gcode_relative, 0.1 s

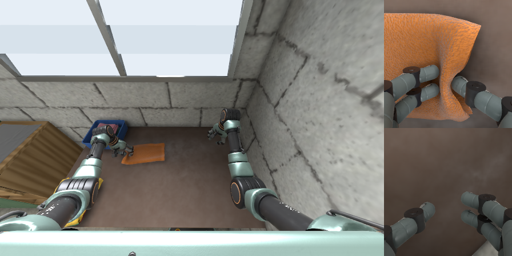R 578 -137 117, 10 17 -98, 70 69 19, 29, tips 0 -24 146, 12 23 147, -12 23 147. L 536 421 17, 2 -14 -99, -11 98 -14, 13, tips 0 13 140, 12 -18 144, -12 -17 144. Base. Head 0 50. Camera 132 1 768, 64 0 -77, 0 -100 0

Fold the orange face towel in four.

T1 G91 G1 X0.0 Y0.0 Z0.0 A0.0 B0.0 C0.0 S29.6
T2 G91 G1 X-0.4 Y-0.9 Z-0.3 A-0.4 B0.1 C0.0 S0.0
T2 M100 (thumb) 0.0 3.7 3.6
T2 M100 (index) 0.0 -2.0 2.0
T2 M100 (middle) 0.0 -2.3 1.9
